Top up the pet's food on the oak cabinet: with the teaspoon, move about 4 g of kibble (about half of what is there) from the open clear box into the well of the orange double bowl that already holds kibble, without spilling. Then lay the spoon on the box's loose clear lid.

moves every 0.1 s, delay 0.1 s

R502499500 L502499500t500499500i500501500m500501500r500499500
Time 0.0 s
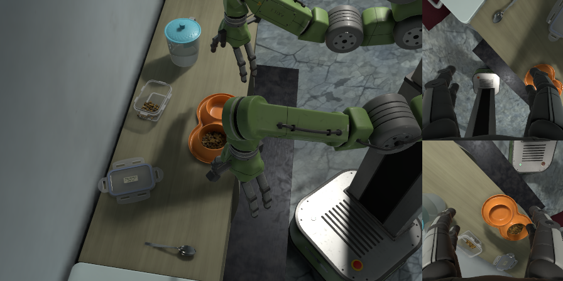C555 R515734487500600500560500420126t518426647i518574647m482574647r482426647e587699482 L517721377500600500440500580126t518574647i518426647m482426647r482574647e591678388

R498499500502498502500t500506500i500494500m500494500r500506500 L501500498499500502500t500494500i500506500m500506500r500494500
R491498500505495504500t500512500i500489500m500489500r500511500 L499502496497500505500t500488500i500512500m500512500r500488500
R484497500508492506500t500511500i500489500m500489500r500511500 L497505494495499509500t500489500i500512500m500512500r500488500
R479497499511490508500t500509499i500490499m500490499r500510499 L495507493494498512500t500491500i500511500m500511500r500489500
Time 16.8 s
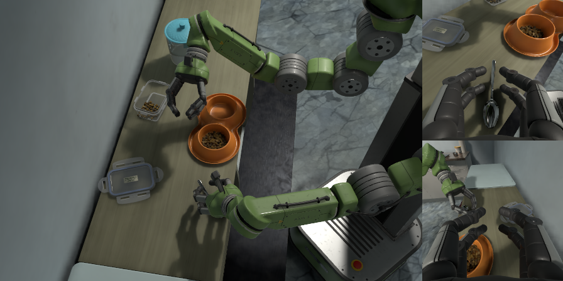C555 R480738442479542412403500523022t518481647i518519647m482519646r482481646e561748488 L498770397461569561585501553021t518519647i518481646m482479646r482521646e597732380

hold
L504490498t500504500i500496500m500498500r500502500
R502499498500499500500 L506481495t500509500i500491500m500492500r500508500
R504499492500496500500 L512475490500499500500t500514500i500486500m500487500r500513500
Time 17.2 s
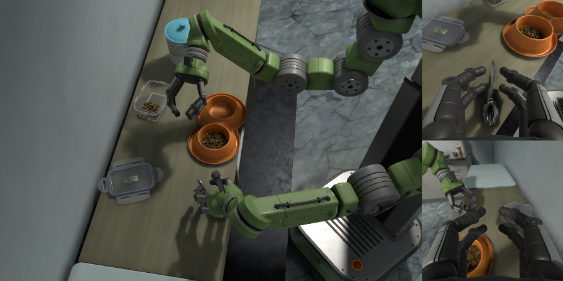C555 R480738442480542412403500523022t518481647i518519647m482519646r482481646e560748487 L499767396461569561585502553029t518523647i518478647m482477646r482523646e598732380

R507499484499492500500 L519474485500497500500t500517500i500483500m500483500r500517500
R510501477499488500500 L528476478500495500500t500513500i500486500m500486500r500514500e518516492
R511503474498486500500 L534478474501494500500
R512506470498484500500 L540481470501493500500
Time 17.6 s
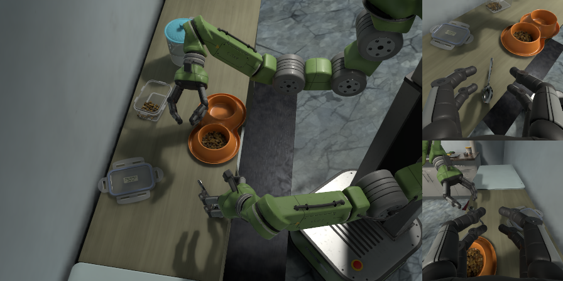C555 R483738433493541409400501508022t518481647i518519647m482519646r482481646e557746485 L509757388457569558581502558062t518540647i518461647m482461646r482539646e605738377

R512509468498483500500 L543483468500492500500m500499500r500501500
R513512467498482500500 L545484466500492499500
R513515468498482500500 L545484466501492499500
R513518467498482500500 L544484467501492499500
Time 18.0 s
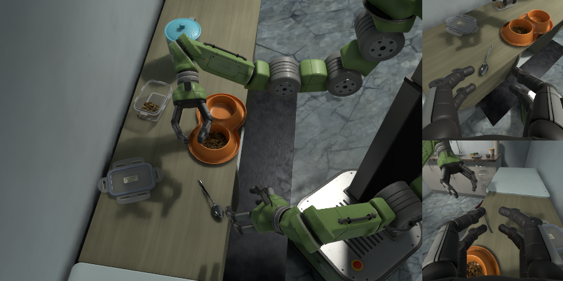C555 R489744420517538409402501482022t518481647i518519647m482519646r482481646e552743479 L526750375450569552573502568064t518540647i518460647m482460646r482540646e618743374

R512520467498483500500 L544484467500491499500
R512521469498484500500 L544484466500491499500e526502490
R512521472498485500500 L544484467500492500500e525501490
R511520475499487500500 L543484468501492500500e523499491
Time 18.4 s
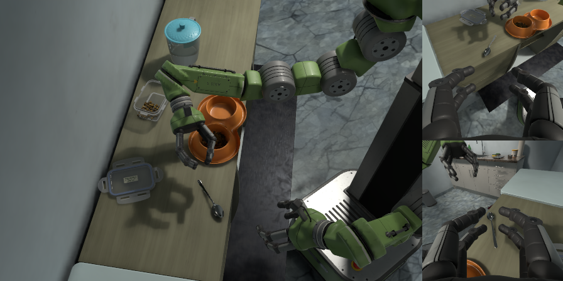C555 R494752407538535414409500459022t518481647i518519647m482519646r482481646e546740471 L543744361444569545564502577064t518540647i518460647m482460646r482540646e629745371

R508517479499490500500 L542484469500492499500
R505511488500494500500 L537487473500493499500
L530490478500495499500
L518494487501497500500
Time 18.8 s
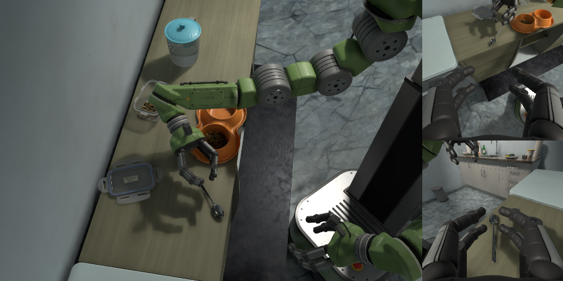C555 R496757401547534419413500450022t518481647i518519647m482519646r482481646e543737467 L558739350439569540556502583064t518540647i518460647m482460646r482540646e638743369

hold
hold
hold
hold
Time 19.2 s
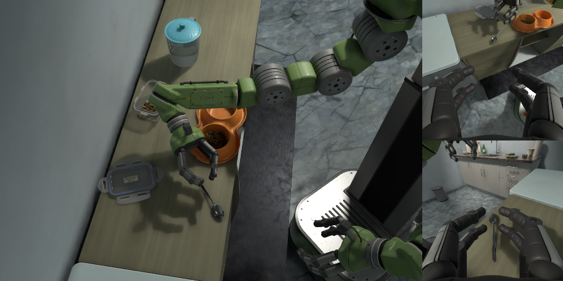C555 R496758402547534418413500450022t518481647i518519647m482519646r482481646e543738467 L559738349439569539555501583064t518540647i518460647m482460646r482540646e639743368

hold
hold
R502498501
hold
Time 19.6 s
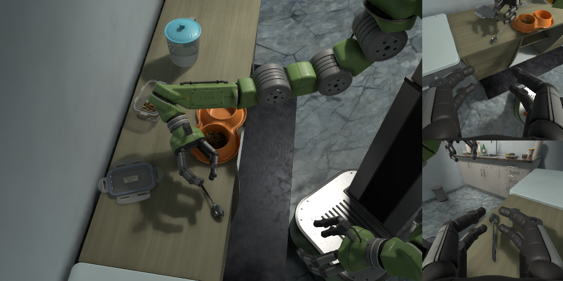C555 R496757402547534418413500450022t518481647i518519647m482519646r482481646e543738467 L559738349439569539555501583064t518540647i518460647m482460646r482540646e639743368

hold
hold
R502508499
R502517499
R502523498
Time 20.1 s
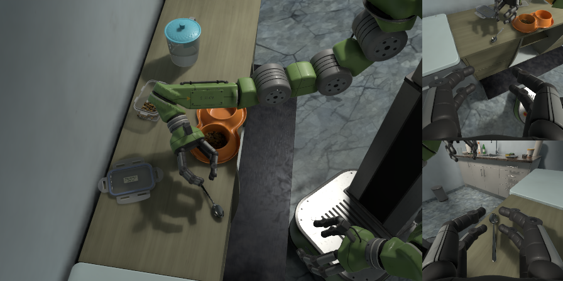C555 R496760402547534419413501450022t518481647i518519647m482519646r482481646e543739467 L559738349439569539555501583064t518540647i518460647m482460646r482540646e639743368

R502523498
R502521498
R502517499
R502512500500499501500
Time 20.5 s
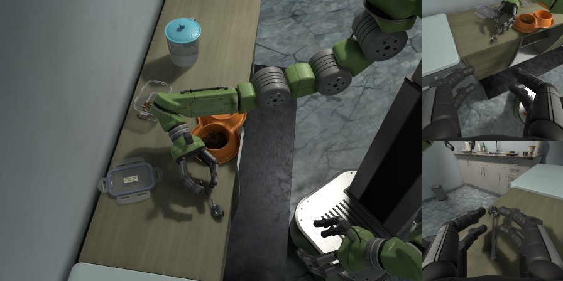C555 R496769401547534418413501450022t518481647i518519647m482519646r482481646e543741467 L559738349439569539555501583064t518540647i518460647m482460646r482540646e639743368

R502508500
hold
hold
hold
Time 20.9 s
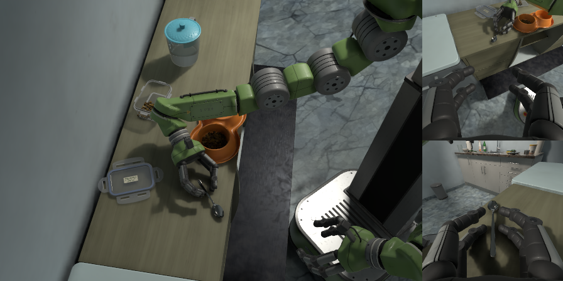C555 R496772401547534419414500450022t518481647i518519647m482519646r482481646e542741467 L559738349439569539555501583064t518540647i518460647m482460646r482540646e639743368

R502500501 L501499500
R502501501
R501502501
hold
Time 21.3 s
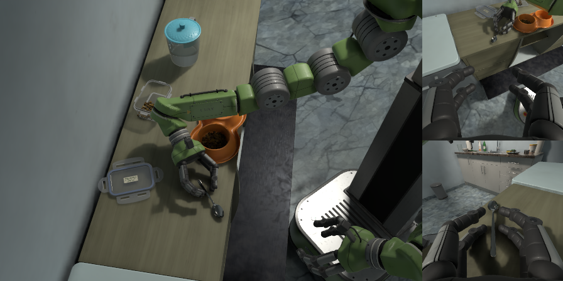C555 R496772401547534419414500450022t518481647i518519647m482519646r482481646e542741467 L559738349439569539555501583064t518540647i518460647m482460646r482540646e639743368

Rm500501501
hold
R502502500r500499501
hold
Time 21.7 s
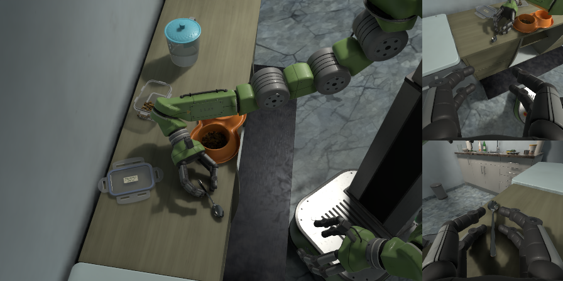C555 R496772401547534419414500450022t518481647i518519647m482518647r482481646e542741467 L559738349439569539555501583064t518540647i518460647m482460646r482540646e639743368

hold
R501501500m500502500
R501499500
R501498501
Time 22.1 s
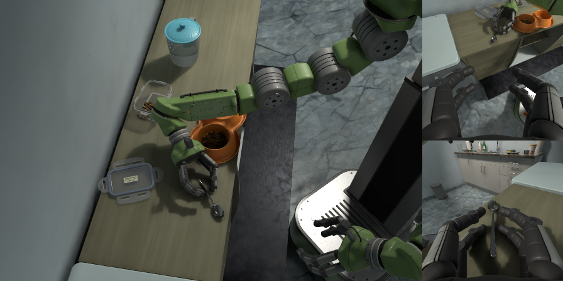C555 R496772401547534419414500450022t518481647i518519647m482519647r482481647e542741467 L559738349439569539555501583064t518540647i518460647m482460646r482540646e639743368

hold
Rm500499500
R502498500m500499500r500500499
hold
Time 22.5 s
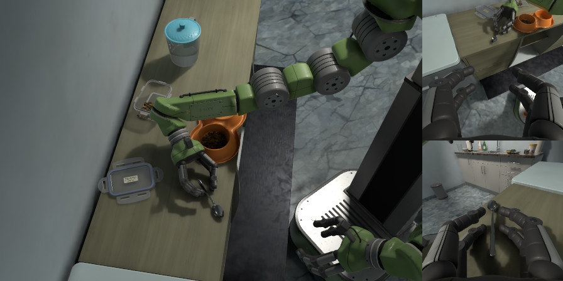C555 R496772401547534419414500450022t518481647i518519647m482520647r482480647e542741467 L559738349439569539555501583064t518540647i518460647m482460646r482540646e639743368

hold
Rm500491500r500509500
Rm500479491r500521491
Rm500479491r500521491
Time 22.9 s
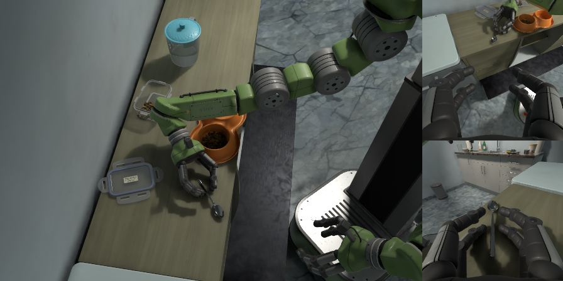C555 R496772401547534419414500450022t518481647i518519647m482515647r482485646e542741467 L559738349439569539555501583064t518540647i518460647m482460646r482540646e639743368

Rm500480490r500519490
Rm500481489r500519489
Rm500481489r500519489
hold
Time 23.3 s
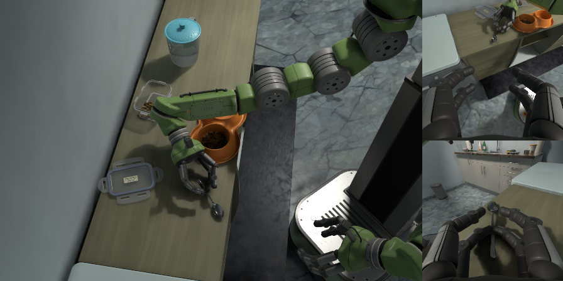C555 R496771401547534419414500450022t518481646i518519647m482506643r482493642e542741467 L559738349439569539555501583064t518540647i518460647m482460646r482540646e639743368

hold
hold
R502498501 L501497500
R501492501e500492500 L501491500e499492499
R501482500e499485500 L501482500e498484498
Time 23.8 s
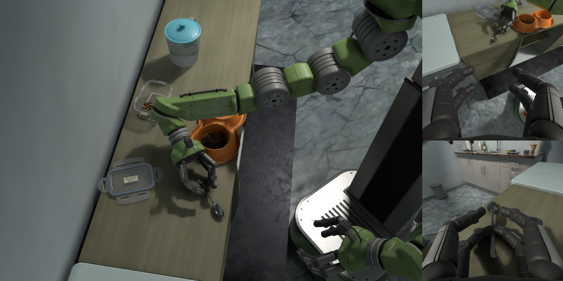C555 R496771401547535419414500450022t518481646i518519647m482506643r482493642e542740467 L559738349439569539555501583064t518540647i518460647m482460646r482540646e639741368

R502475500e499480499 L502476501e498479498
R503476501e499480499 L503477501e498479499
R502478501e499480500 L502479501e498480499
R502481500e498480499 L501482500e498481499
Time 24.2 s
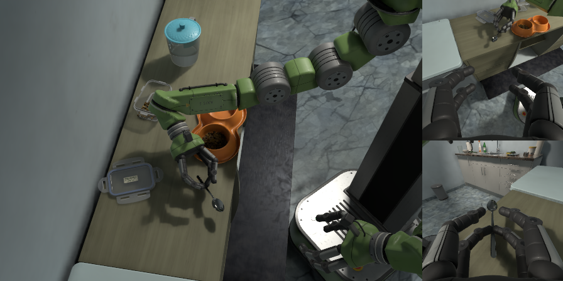C555 R496762401547534419414500450022t518481646i518519647m482506643r482493642e542732467 L559728349439569539555501583064t518540647i518460647m482460646r482540646e639733368

R501481500e498480499 L501482500e498481499
R501484500e498481499 L501484500e499484500
R502491500e499485500 Le500490501
Re500492499
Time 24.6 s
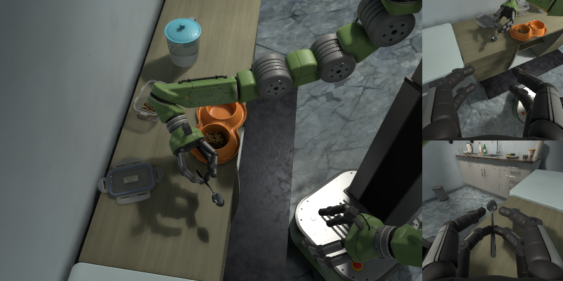C555 R496755401547534419414500450022t518481646i518519647m482506643r482493642e542725467 L559722349439569539555501583064t518540647i518460647m482460646r482540646e639726368

R502499500
hold
hold
R497495512503503500500
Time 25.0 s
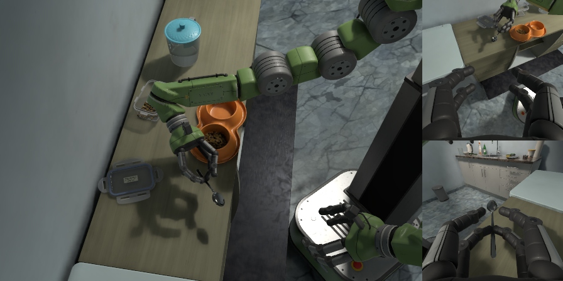C555 R496755401547534419414500450022t518481646i518519647m482506643r482493642e542725467 L559722349439569539555501583064t518540647i518460647m482460646r482540646e639726368

R493490523507506501500
R490487533510508501500
R489486537511509501500
R486486541513510501500
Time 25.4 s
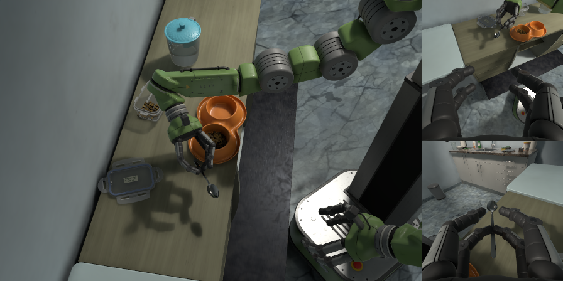C555 R492752410540543419410504458022t518481646i518519647m482506643r482493642e544724472 L559722349439569539555501583064t518540647i518460647m482460646r482540646e639726368

R485486544514511501500e502492516
R484486545514511502500e500491516
R484488545514511502500e498490515
R484489544515511502500 L502499500
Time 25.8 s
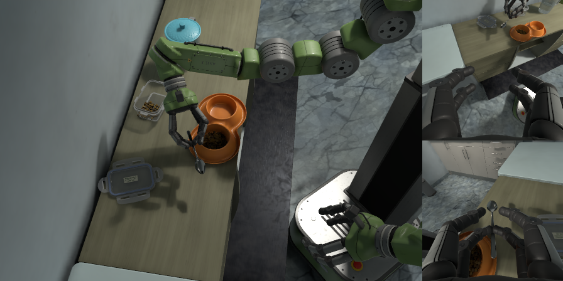C555 R485747428526559424404508474022t518481646i518519647m482506643r482493642e545721479 L559722349439569539555501583064t518540647i518460647m482460646r482540646e639726368

R485490544515511501500
R485490544514511501500
R484490544514511502500
R484491544515512502500
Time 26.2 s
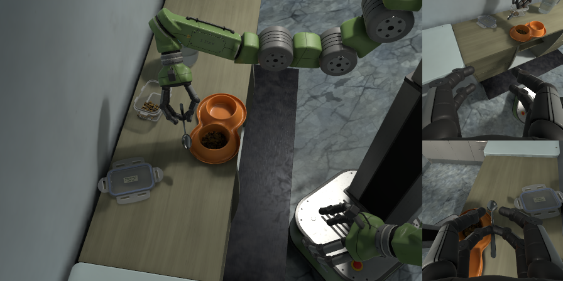C555 R477744447514574434401510491022t518481646i518519647m482506643r482493642e544715485 L559722349439569539555501583064t518540647i518460647m482460646r482540646e639726368

R484491543515512502500
R485492543515511502500
R484492544515511502500
R484494544514511502500
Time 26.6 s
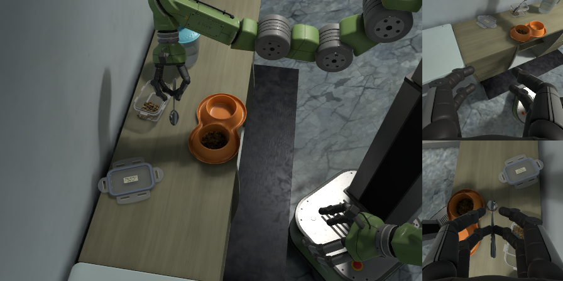C555 R469741466502586450401508510022t518481646i518519647m482506643r482493642e541709489 L559722349439569539555501583064t518540647i518460647m482460646r482540646e639726368

R484495543514512502500
R486497541514511502500
R487498537513510502500
R489498531511508501500e495489504 Le499501499
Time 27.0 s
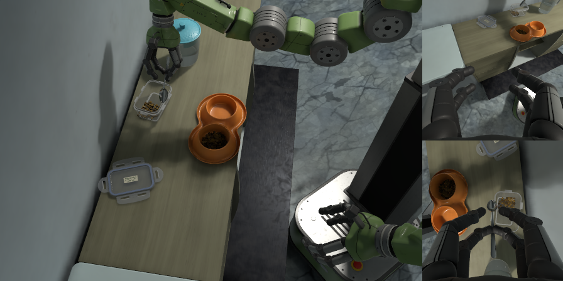C555 R462741484494594467404503526022t518481646i518519647m482506643r482493642e538706493 L559722349439569539555501583064t518540647i518460647m482460646r482540646e639726368

R491498525509507501500e494490502
R495498514506504501500e496496501
R499500506503502501500e498502499
Re499500499
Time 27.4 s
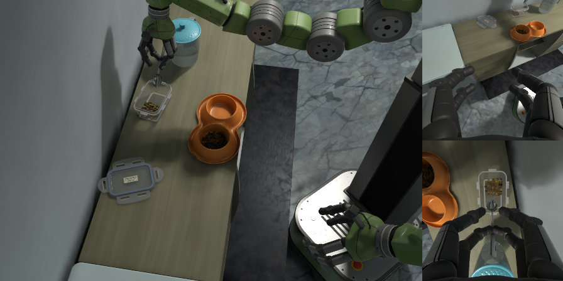C555 R458741493491597478406499534022t518481646i518519647m482506643r482493642e537704494 L559722349439569539555501583064t518540647i518460647m482460646r482540646e639727368

hold
hold
hold
hold
